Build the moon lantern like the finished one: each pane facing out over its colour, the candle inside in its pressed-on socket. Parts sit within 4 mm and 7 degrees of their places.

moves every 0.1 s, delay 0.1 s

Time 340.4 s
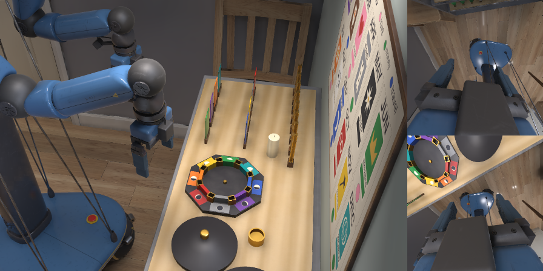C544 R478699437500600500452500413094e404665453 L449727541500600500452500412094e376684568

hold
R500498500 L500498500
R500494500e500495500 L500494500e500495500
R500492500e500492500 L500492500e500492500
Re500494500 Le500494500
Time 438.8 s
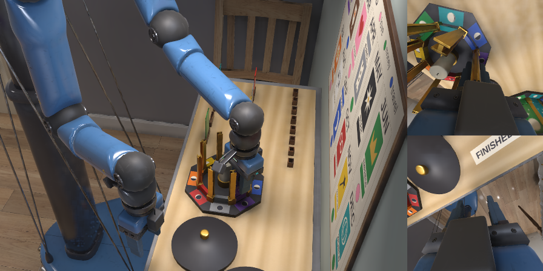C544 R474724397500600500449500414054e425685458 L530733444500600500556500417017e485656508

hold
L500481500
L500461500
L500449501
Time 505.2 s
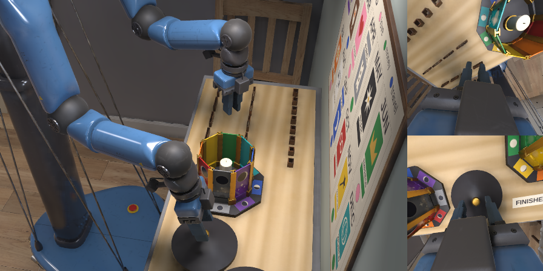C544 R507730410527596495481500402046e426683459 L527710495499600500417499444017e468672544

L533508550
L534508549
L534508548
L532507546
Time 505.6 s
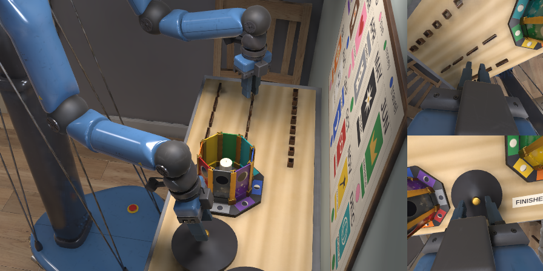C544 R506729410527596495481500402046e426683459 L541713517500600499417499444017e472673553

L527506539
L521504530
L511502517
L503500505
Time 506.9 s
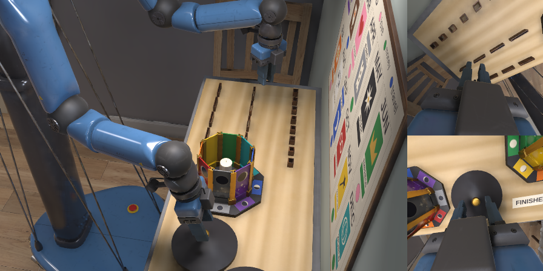C544 R507730410527596495481500402046e426683459 L552716533500600500417500444017e478671559

R501520500
R501517500
R500509500500500500460
R500503500500500500460
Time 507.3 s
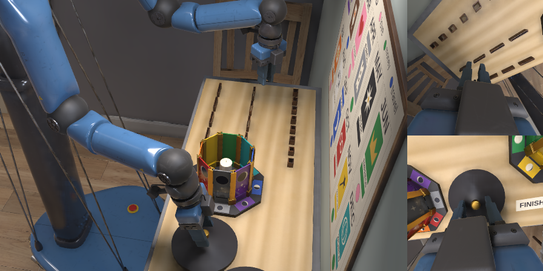C544 R507736410527596495481500402046e426683459 L552716533500600500417500444017e478671559

R500501500500500499460
hold
R499499500500500500462
hold
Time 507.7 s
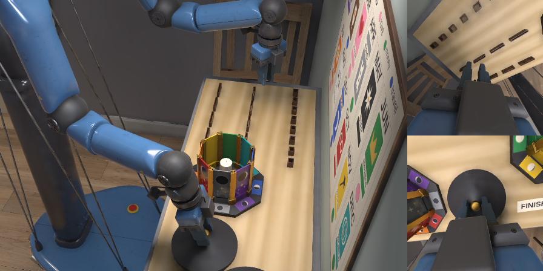C544 R507737410528596495481500402023e426683460 L552716533500600500417500444017e478671559

R500496500
R500478501
R501457501
R501442502
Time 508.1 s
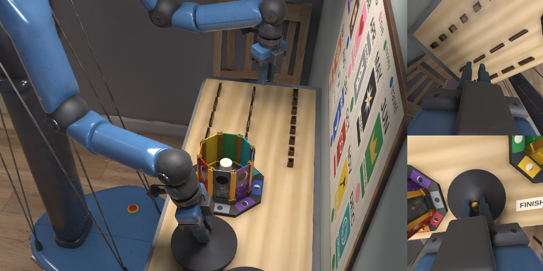C544 R507730410527596495481500402021e427683459 L553716532500600500417500444017e478671559

R501435505
R502435510
R505440518
R510459536
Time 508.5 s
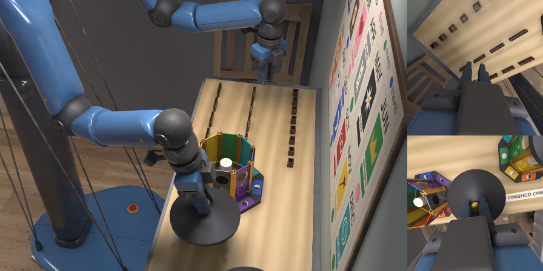C544 R508706412527596495481500402021e431682457 L552716533500600500417500444017e478671559

R515478553
R517492562
R517501563
R516507560
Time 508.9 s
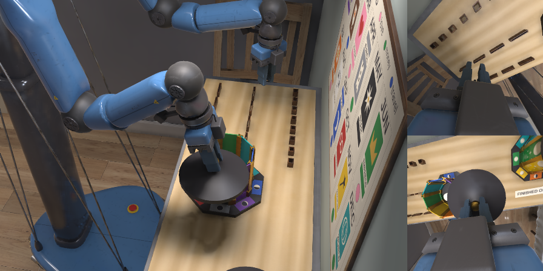C544 R514695432527596495481500402021e435682460 L553716532500600500417500444017e478671559

R514511554
R510513538
R506513523
R502508510
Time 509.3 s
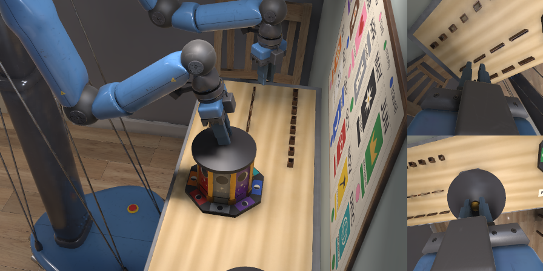C544 R520700455527596495481500402021e434682466 L553716533500600500417500444017e478671559

R500502503
hold
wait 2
R500500500
R501502499
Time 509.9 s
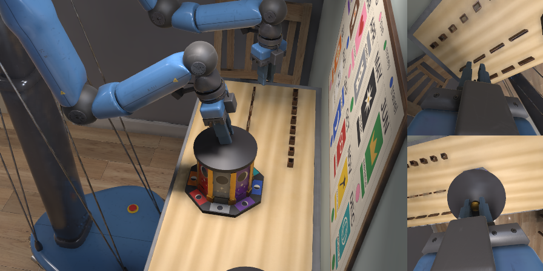C544 R520702458527596495481500402021e434682467 L552716533500600500417500444017e478671559

R501504499
R501504500
R500504500
R499504500
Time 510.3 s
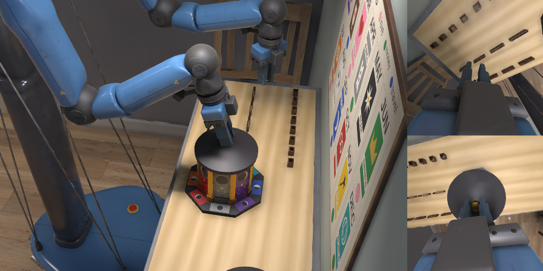C544 R521704457527596495481500402021e433682467 L553716533500600500417500444017e478671559

R499505500
hold
hold
hold
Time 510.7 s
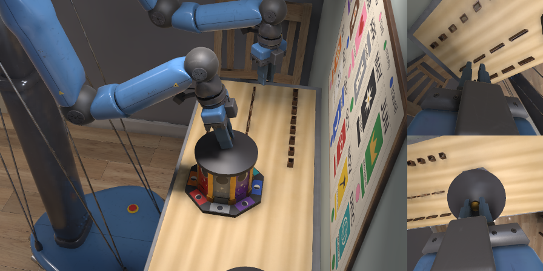C544 R521705457527596495481500402021e433683467 L552716533500600500417500444017e478671559

hold
R500501501500499500519
hold
hold
hold
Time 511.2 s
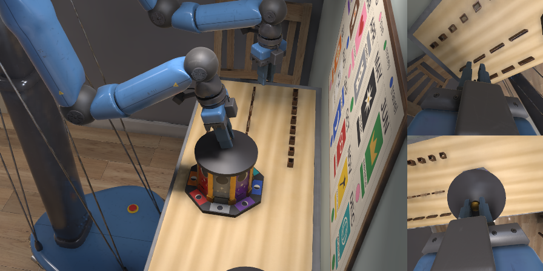C544 R521705457528596495482500402021e433683467 L552716533500600500417500444017e478671559

hold
hold
hold
hold
R499491498
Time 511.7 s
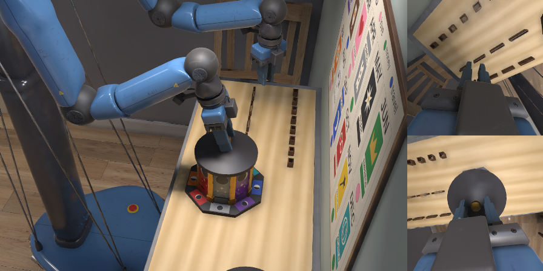C544 R521706457527596495482500402040e432683467 L553716533500600500417500444017e478671559

R498475496
R493468487499500499500
R484473471499501497500
R478483459499501496500
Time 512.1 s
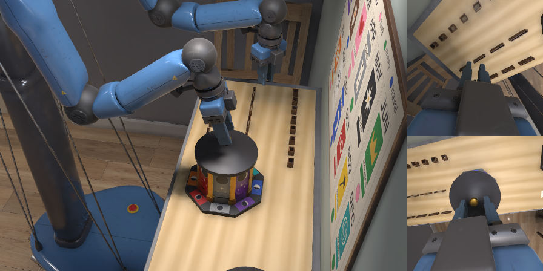C544 R519696453529596495482500402040e434682465 L553716533500600500417500444017e478671559

R475493455
R476500459
R481504468
R488505480
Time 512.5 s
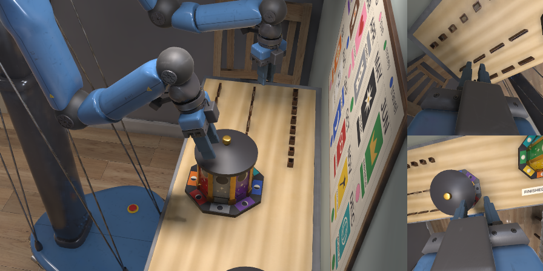C544 R509693437532595494482500402040e429683463 L552715532500600500417500444017e478671559

R495503492
hold
hold
hold
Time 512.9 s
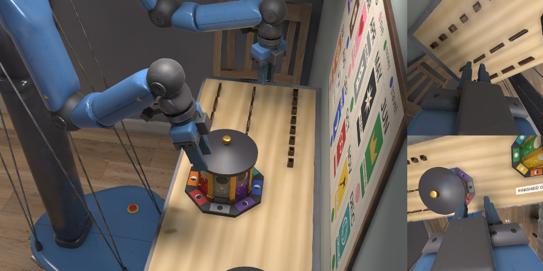C544 R506694431532595494482500402040e427683463 L553716533500600500417500444017e478671559

hold
hold
hold
hold
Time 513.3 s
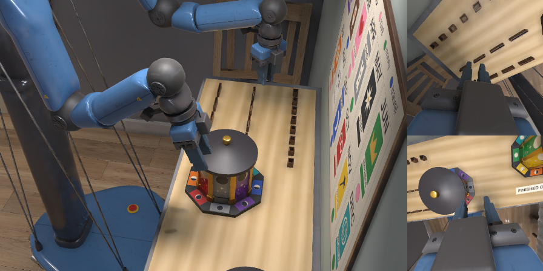C544 R506694431531595494481500402040e427683463 L552716533500600500417500444017e478671559

hold
hold
hold
hold
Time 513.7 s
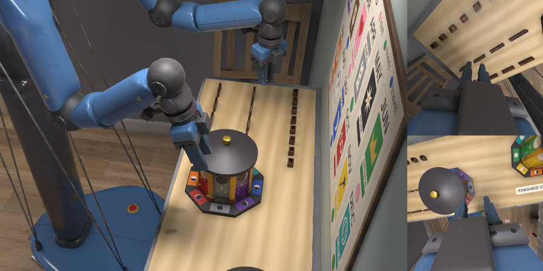C544 R506694431531595494481500402040e427683463 L552716533500600500417500444017e478671559

hold
hold
hold
hold
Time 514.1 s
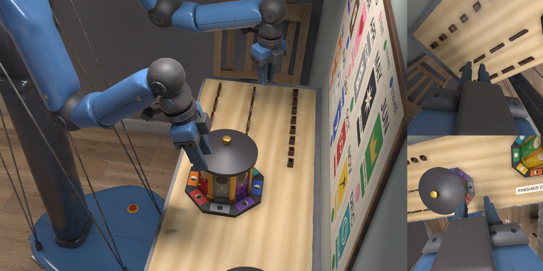C544 R506694431531595494481500402040e427683463 L552716533500600500417500444017e478671559

done
